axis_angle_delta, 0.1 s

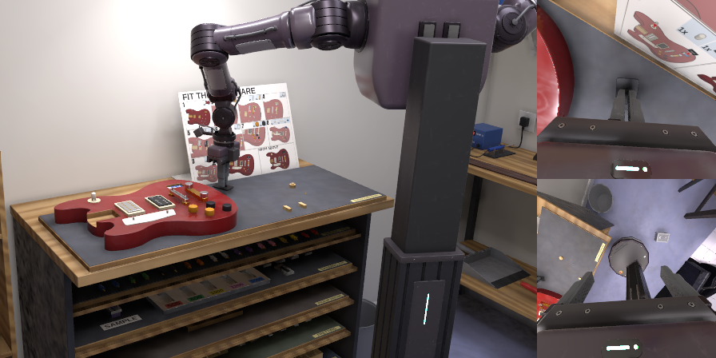R 306 -191 438, 0 1 -100, -51 -86 0, 110. L 430 410 40, 0 0 -100, 75 -66 0, 5. Base. Camera -1466 696 714, 92 -21 -32, -20 -98 5

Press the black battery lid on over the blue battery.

right position: 0.0 0.0 0.0
left position: -0.1 0.1 2.8; rotation: -0.10 0.12 0.99 0.5; gripper: 0.0
base: 0.0 0.0 0.0
